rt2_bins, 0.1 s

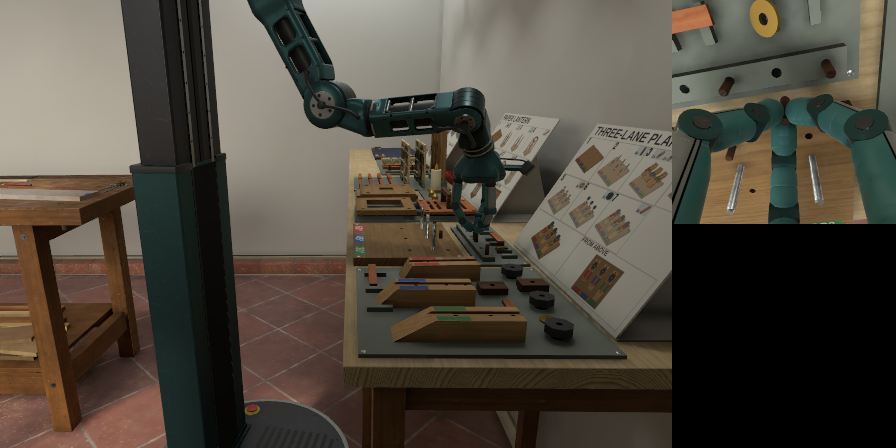R 532 -2 61, 0 0 -100, -50 -86 0, 3, tips 0 -9 152, 9 5 152, -8 5 152. Base. Camera 449 -965 321, -21 94 -26, 98 21 -1

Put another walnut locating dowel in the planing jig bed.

0 123 126 129 128 127 116 255 128 128 128 128 128 128 128 128 128 128 128 128
